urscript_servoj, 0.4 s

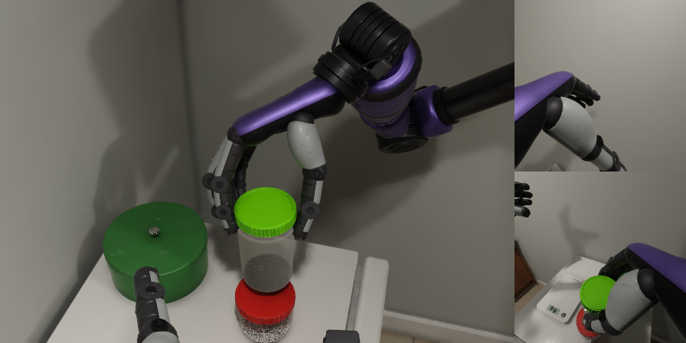R joints 49 12 -39 128 37 -100 71, 616 57 1092, -7 53 -84, 99 13 -1, 83, tips 27 25 218, 37 133 219, 7 136 220, -22 128 213, -48 132 191. L joints 12 27 11 139 23 -56 93, 745 407 1258, 75 -66 -9, -66 -73 -15, 168, tips 26 18 216, 37 -182 218, 7 -183 219, -22 -184 213, -49 -181 180. Torso joints 468. Camera 454 693 1741, 20 -74 -64, -97 -26 -1
servoj([0.8541, 0.2140, -0.6875, 2.2288, 0.6427, -1.7456, 1.2386]) # right
rq_move(129) # right
set_thumb([0.027, 0.025, 0.218]) # right
set_index([0.037, 0.133, 0.219]) # right
set_middle([0.007, 0.136, 0.220]) # right
set_ring([-0.022, 0.128, 0.213]) # right
set_little([-0.048, 0.132, 0.191]) # right
servoj([0.2086, 0.4755, 0.1944, 2.4307, 0.4002, -0.9834, 1.6285]) # left
rq_move(0) # left
set_thumb([0.026, 0.018, 0.216]) # left
set_index([0.037, -0.182, 0.218]) # left
set_middle([0.007, -0.183, 0.219]) # left
set_ring([-0.022, -0.184, 0.213]) # left
set_little([-0.049, -0.181, 0.180]) # left
set_torso([0.468])

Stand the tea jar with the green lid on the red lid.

servoj([0.8638, 0.2385, -0.7610, 2.2283, 0.6312, -1.6719, 1.3044]) # right
rq_move(151) # right
set_thumb([0.028, 0.043, 0.216]) # right
set_index([0.037, 0.123, 0.218]) # right
set_middle([0.007, 0.128, 0.218]) # right
servoj([0.2077, 0.4777, 0.1960, 2.4304, 0.4047, -0.9815, 1.6277]) # left
